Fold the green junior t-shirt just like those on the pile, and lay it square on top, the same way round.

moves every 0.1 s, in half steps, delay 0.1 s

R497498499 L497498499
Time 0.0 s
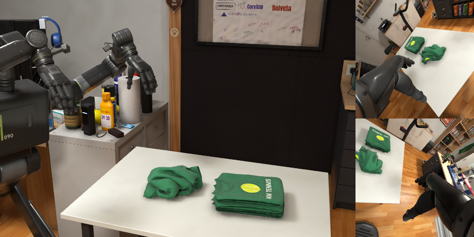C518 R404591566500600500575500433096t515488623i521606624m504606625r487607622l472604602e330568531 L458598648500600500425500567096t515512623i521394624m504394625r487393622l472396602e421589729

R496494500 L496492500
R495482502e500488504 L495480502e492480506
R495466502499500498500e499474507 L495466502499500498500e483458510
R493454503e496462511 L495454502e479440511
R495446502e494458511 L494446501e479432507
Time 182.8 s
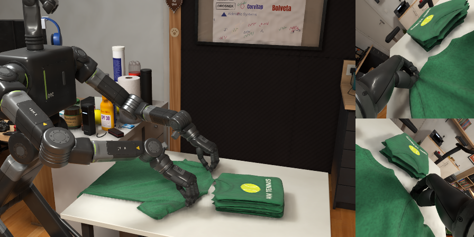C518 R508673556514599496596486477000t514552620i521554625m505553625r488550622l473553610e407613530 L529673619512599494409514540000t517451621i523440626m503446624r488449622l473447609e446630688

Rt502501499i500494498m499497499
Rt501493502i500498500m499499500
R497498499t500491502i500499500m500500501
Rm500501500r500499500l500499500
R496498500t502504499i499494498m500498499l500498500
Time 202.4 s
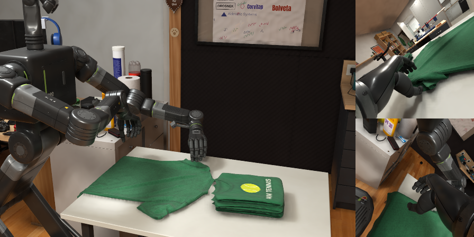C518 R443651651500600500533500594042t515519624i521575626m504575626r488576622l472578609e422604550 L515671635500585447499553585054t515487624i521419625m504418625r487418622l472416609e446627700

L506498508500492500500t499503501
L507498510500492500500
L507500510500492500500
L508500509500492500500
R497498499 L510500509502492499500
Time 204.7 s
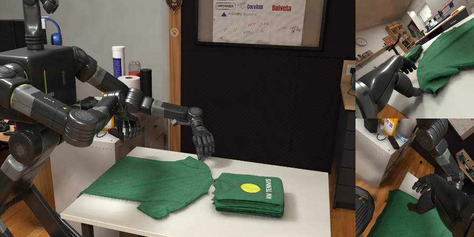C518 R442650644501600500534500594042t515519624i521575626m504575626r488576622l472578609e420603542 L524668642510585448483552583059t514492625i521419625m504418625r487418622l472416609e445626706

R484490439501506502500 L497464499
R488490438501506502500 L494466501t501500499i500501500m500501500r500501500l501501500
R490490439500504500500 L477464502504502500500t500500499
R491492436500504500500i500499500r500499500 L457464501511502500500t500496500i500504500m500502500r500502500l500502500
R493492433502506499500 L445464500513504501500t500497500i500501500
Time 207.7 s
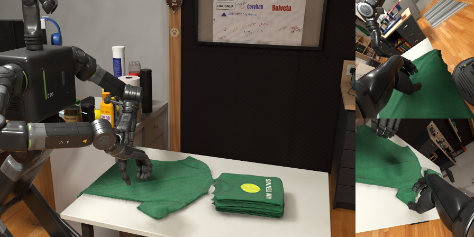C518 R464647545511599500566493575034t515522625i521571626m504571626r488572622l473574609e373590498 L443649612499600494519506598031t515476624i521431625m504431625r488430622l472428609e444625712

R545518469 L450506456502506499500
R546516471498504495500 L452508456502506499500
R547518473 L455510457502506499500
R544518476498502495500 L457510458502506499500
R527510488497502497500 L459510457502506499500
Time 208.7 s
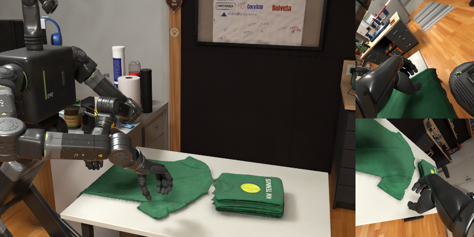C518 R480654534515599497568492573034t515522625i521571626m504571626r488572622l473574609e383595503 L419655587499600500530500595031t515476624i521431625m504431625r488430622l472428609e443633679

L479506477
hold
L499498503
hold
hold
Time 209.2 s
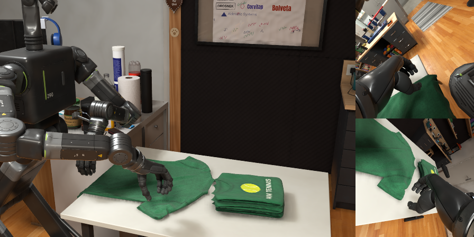C518 R480654534515599497568492573034t515522625i521571626m504571626r488572622l473574609e383595503 L416656582500600501532500595031t515476624i521431625m504431625r488430622l472428609e442634675

hold
hold
R500496504 L500500504
hold
hold
hold
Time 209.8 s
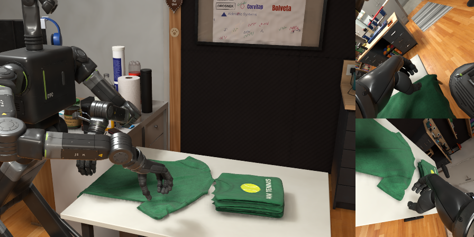C518 R480654535515599497568492573034t515522625i521571626m504571626r488572622l473574609e383595503 L416656582500600500532500595031t515476624i521431625m504431625r488430622l472428609e442634675

R497508503 L498506501502502499500
R498518505t500501500l500499500 L496516500
R496524506503500501500e502506504 L494520501502500499500
R496524506i500499500m500499500r500499500 L494522501
R496526506500502500500 L494524501502500499500
R496530506501502502500t500502500i500499500r500499500l500499500 L491526500
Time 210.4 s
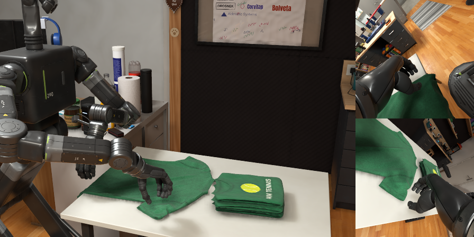C518 R480659535515599498568491573033t515523625i521571626m504571626r488571622l472573609e384597504 L415661582500600502532498595031t515476624i521431625m504431625r488430622l472428609e440635675

R498528505t500501500 L493526499501500497500
R497528508m500499500r500499500 L493526499501500497500
R497526508 L493524499502502499500
R496524506500502500500t500501500i500499500 L494522501502502499500
R496524506 L494520501502500499500
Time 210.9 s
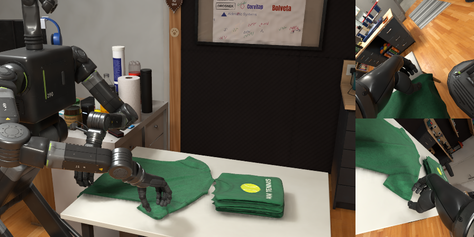C518 R479667537514599498569491572031t515524625i521570626m504570626r488570621l472572609e384601506 L413668581501600504533496594031t515476624i521431625m504431625r488430622l472428609e438637675

R498522505 L494518501502500499500
R500516504501500502500 L496514500
R501512506 L498512501
R502512505 L499512503
R502512505 L499512503
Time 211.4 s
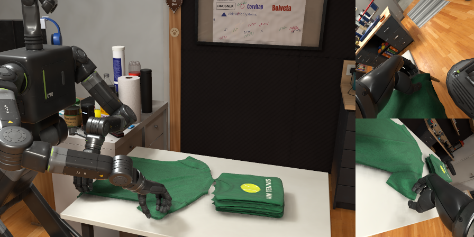C518 R479673538513599499570492571030t515524625i521569626m504570626r488570621l472572609e385604507 L413673581502600505533495594031t515476624i521431625m504431625r488430622l472428609e437638675

R502512505 L499512503
R502510505 L499510503
R502506504
hold
hold
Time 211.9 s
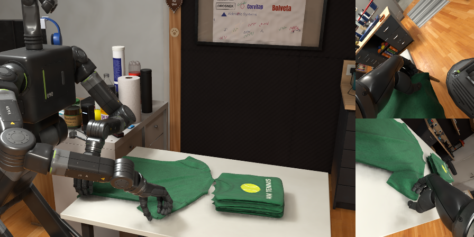C518 R480675538513599499570492571030t515524625i521569626m504570626r488570621l472572609e386605508 L413675581502600505533495594031t515476624i521431625m504431625r488430622l472428609e436639676

hold
R500504504i500499500m500499500r500497500l500497500 L502502504t500498500i500502500m500502500r500502500l500502500
R502502504t500506499i500497499m500498499r500493500l500493500 L502502505t500495499m500501500r500506500l500506500
R502502505t501512498i500494499m500496499 L503502507t501487497i500506499m500503499
R502502505t501519495i500491498m500495498l500496500 L502502510t502479494i500511497m500505498r500504500l500504500
R502500505t502523492i500488497m500493498r500498500l500497500 L502500510t503474491i499514496m500507498l500502500
R502498504t502521491i499488496m500493498r500497500l500497500 L501498508i499511496m500507498r500502500l500503500
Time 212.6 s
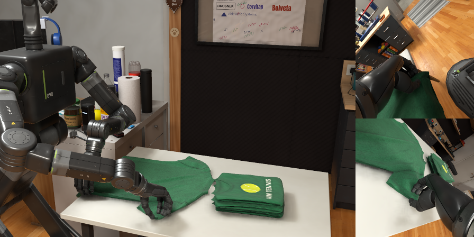C518 R480675539513599499570492571014t516535622i521563624m504565624r488563621l472566609e387605509 L413675582501600505533495594013t516463622i521437624m504434624r488436622l472434609e436639677

R502496504t502513495m501494499r500497500l500497500 L501498506t501488495i500508498m500506499r500503500l500504500
R500498504i499491497r500497500l500497500 L501498506i500510497m500505499r500504500
R502498504t502511496m500497500r500497500l500497500 L501498506t501488494r500504500l501503500
R502498505t502512495i500489497m500496499r500497500l500497500 L501498506t501486494i499512497m500505499r500503500l501503500
Rr500497500 L501498506r500502500
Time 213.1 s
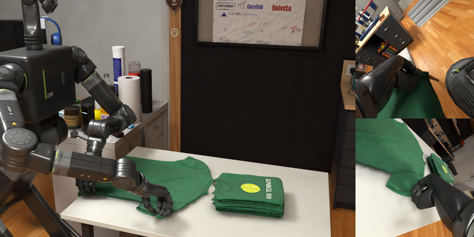C518 R481676539513599499570491571000t516546619i520559624m504558623r488559622l472561609e387606509 L413676583502600505533495594000t517455620i521441623m504441623r488440622l472438609e437639678

R501498506t502513494i500486496m500496499l500498500 L501498506t502485493i500513496m500505499r500502500l500502500
R502498505t502515493m500496499r500498500l501498500 L501500506t502483492i500514495m501506498r500503500l500502500
R502498505t502516493i499485495m500495499r500498500l501498500 L501500506l500502500
R502498504t502517492i499485494m500494498r500498500l500498500 L501500508t502482491i499515494l500502500
R500498504t502518491i499484494r500498500l500498500 L501500508m500506498r500502500
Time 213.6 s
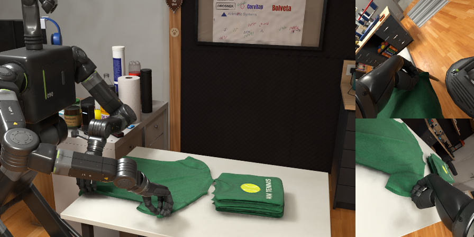C518 R482675540513599499570491571000t516546620i521558625m504557624r488555622l473557609e388606510 L414675584502600505533495594000t517455620i521441625m504442624r487444622l473442609e437639679

R500498504r500498500l500498500 Lt502482491
Rm501494498
Rt503518491i498484494l500499500 Lt502481491l500501500
Li500516494m500506497
Rm500493497r500499500l500499500
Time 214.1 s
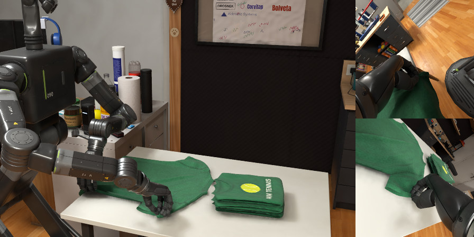C518 R482675540513599499570491571000t515546621i521557625m504556624r488553622l472555609e388606510 L414675585502600505533495594000t517454621i521441625m504443624r487446622l472444609e437639680

Rt503520490i499483493 Lm500507497
Li498517494l500501500
Rl500499500 Lr500501500
Lt501480490
Lm501507497
Li499517493
Lr500501499l500501500
hold
Lt501479490r500501500
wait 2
R500494500 Lm500508497
R498488496 Li498518493
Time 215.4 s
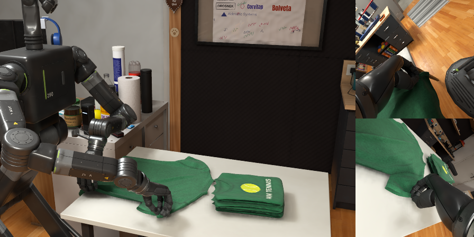C518 R482675540513599499570491571000t516547621i522557625m504555624r488552622l472553609e388606510 L414675585502600505533495594000t518455621i522441625m504443624r487448622l472446609e437639680

R498482495e496486491
R498482495 Lt501479489
R497482493 Lt501478489r500501500l500501500
R497486493
R498488490
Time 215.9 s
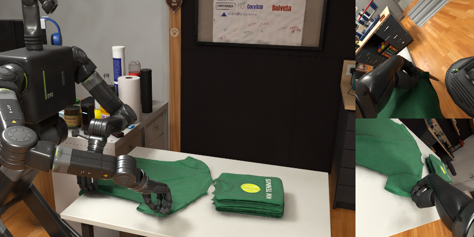C518 R481672538513599499570492571000t516547621i522557625m504555624r488552622l472553609e387603508 L414675585502600505533495594000t518455622i522441626m503444625r487448622l472446609e437639679

R498490490
R497490488
R496490486 Li498519493
R498492486
R498494486 Lm501508497
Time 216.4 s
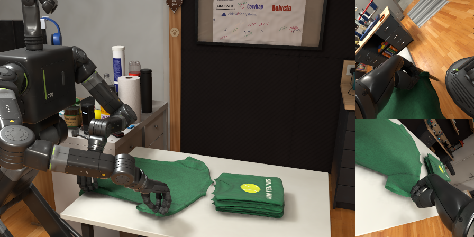C518 R481670535513599499569491571000t516547621i522557625m504555624r488552622l472553609e386603507 L414675585502600505533495594000t518454622i523442626m503444625r487449622l472447609e437639680

R498496486 Lt502479489m501509496r500501500l500501500
R497496484
R498496486
R497496488
R499496492
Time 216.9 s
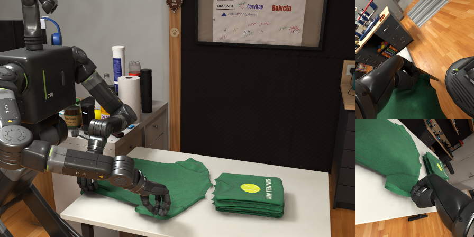C518 R480669531513599499570491571000t516547621i522557625m504555624r488552622l472553609e385603507 L414675585502600505533495594000t516452621i524443626m503445625r487449622l472448609e437639680

hold
hold
hold
R499498503r500499500
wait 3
L498494501
L499488498
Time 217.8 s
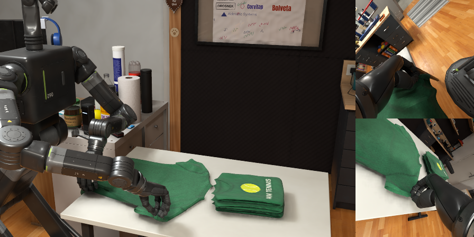C518 R480669529513599499570491571000t516547621i522557625m504555624r488551622l472553609e385603507 L414675585502600505533495594000t516452621i524443626m503445625r487449622l472448609e437639679

L498486496
L496486495r500501500
L495488493
L495490493
L495492493
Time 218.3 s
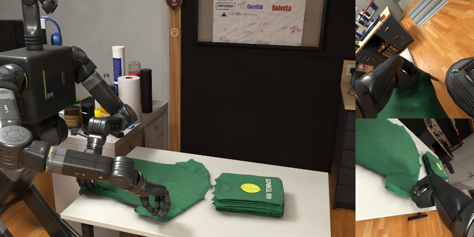C518 R480669529513599499570492571000t516547621i522557625m504555624r488551622l472553609e385603507 L414673583502600505533495594000t516452621i524444626m503445625r487450622l472448609e438638678

L494494492
L495496489
L495496489i496517493
L495496489
L494496487
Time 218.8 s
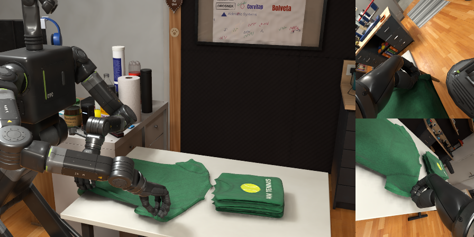C518 R480669529513599499570492571000t516547621i522557625m504555624r488551622l472553609e385603507 L412672580502600505533494594000t515452621i524444626m503445625r487450622l472448609e437638674

L494498487i496517492l500501500
L493498490
L496498495t504480490m501509496
hold
hold
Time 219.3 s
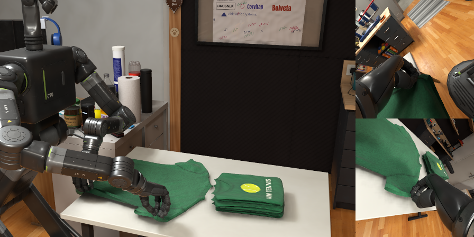C518 R480669529513599499570492571000t516547621i522557625m504555624r488551622l472553609e385603507 L411672577502600505533494594000t513451620i521444626m503445625r487450622l472449609e437638671

hold
hold
hold
hold
hold
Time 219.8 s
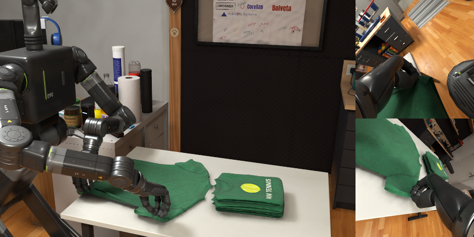C518 R480669529513599499570491571000t516547621i522557625m504555624r488551622l472553609e385603507 L411672577502600505533495594000t513450621i520444626m503444625r487450622l472449609e437638671

Lr500501499
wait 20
R499496503
R501488506499498498500 L500494504497500499500
R501478508497496499500 L500492504
R502474510496496500500 L501492506496500502500
R501474513495496502500 L501492506496500502500
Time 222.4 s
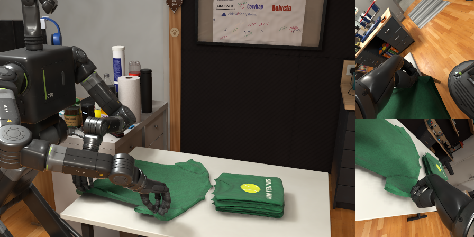C518 R481666530514599498568492573000t516547621i522557625m504555624r488551622l472553609e385601506 L412671578501600504533496594000t513450621i520444626m503444626r487451621l472449609e437638672

R502472514495496502500 L501490506495500502500
R505470515496496500500 L499488507495500502500
R506468519494494501500e511478500 L500490509494500501500
R505468522494494501500e515476500 L501490508494500501500
R507466525494492501500 L502488510495500502500
